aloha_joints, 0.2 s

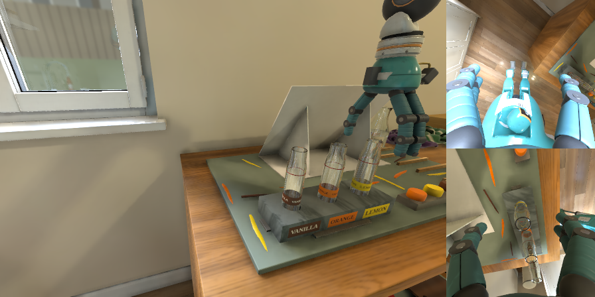R joints 31 139 -64 123 -55 46 30, 197 -537 182, -3 1 -100, -76 65 3, 116, tips 0 -67 146, 12 66 148, -12 66 147. L joints 122 32 -67 72 -69 107 -19, 440 -21 428, 1 0 -100, 0 -100 0, 126, tips 0 75 145, 12 -74 147, -12 -74 147. Torso joints 479. Base. Head -46 21. Camera 173 -67 292, 65 -67 -36, -72 -70 0
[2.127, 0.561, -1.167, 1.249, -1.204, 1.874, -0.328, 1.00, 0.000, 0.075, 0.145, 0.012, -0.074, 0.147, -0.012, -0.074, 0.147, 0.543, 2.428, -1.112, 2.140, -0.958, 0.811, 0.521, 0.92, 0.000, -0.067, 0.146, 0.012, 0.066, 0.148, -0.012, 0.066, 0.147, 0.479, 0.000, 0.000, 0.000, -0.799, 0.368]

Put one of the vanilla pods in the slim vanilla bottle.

[2.127, 0.560, -1.168, 1.248, -1.204, 1.874, -0.328, 1.00, 0.000, 0.075, 0.145, 0.012, -0.074, 0.147, -0.012, -0.074, 0.147, 0.545, 2.415, -1.076, 2.118, -0.941, 0.861, 0.527, 0.80, 0.000, -0.059, 0.145, 0.012, 0.057, 0.147, -0.012, 0.056, 0.146, 0.479, 0.000, 0.000, 0.000, -0.797, 0.366]
